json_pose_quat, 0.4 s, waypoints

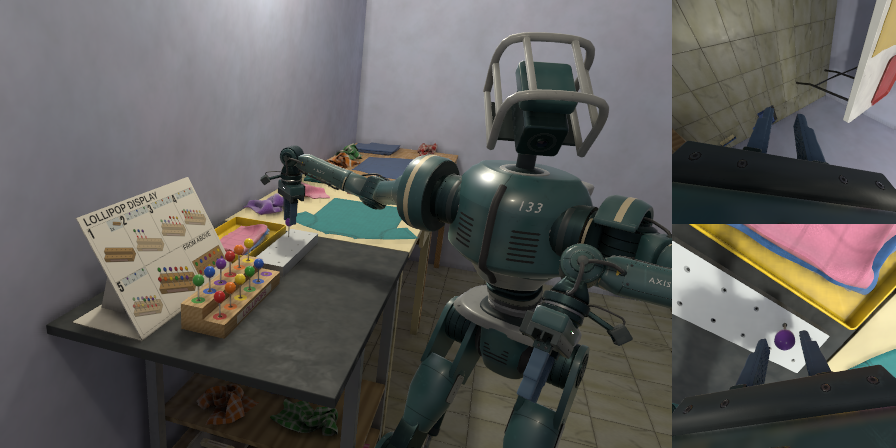R -26 -762 98, 0 1 -100, -36 -93 -1, 40. L 409 217 182, 57 0 -82, 82 1 57, 28. Base. Camera 1122 424 659, -72 -62 -33, -67 74 7
{"right": {"position": [-0.026, -0.762, 0.098], "rotation": [0.004, -0.983, 0.182, 0.000], "gripper": 0.040}, "left": {"position": [0.409, 0.217, 0.182], "rotation": [0.214, 0.672, 0.677, 0.211], "gripper": 0.028}, "base": [0.000, 0.000, 0.000]}

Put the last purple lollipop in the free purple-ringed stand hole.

{"right": {"position": [-0.026, -0.763, 0.080], "rotation": [0.003, -0.983, 0.182, -0.001]}, "left": {"rotation": [0.213, 0.672, 0.677, 0.211]}}
